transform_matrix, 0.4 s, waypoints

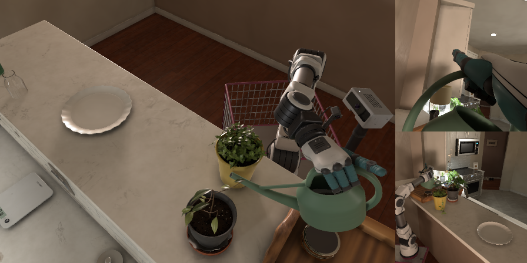R 743 -184 293, 74 39 -54, 65 -23 73, 0, tips 65 95 79, 23 44 58, 5 45 54, -12 43 53. Camera 1027 -514 840, -66 4 -75, 7 100 0
matrix: -0.163 0.650 0.742 0.743 0.891 -0.227 0.394 -0.184 0.424 0.725 -0.542 0.293; gripper: 0.000; thumb: 0.065 0.095 0.079; index: 0.023 0.044 0.058; middle: 0.005 0.045 0.054; ring: -0.012 0.043 0.053

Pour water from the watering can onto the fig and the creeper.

matrix: -0.238 0.635 0.735 0.762 0.815 -0.281 0.507 -0.207 0.528 0.720 -0.451 0.288; index: 0.023 0.045 0.056; middle: 0.005 0.046 0.052; ring: -0.012 0.045 0.052
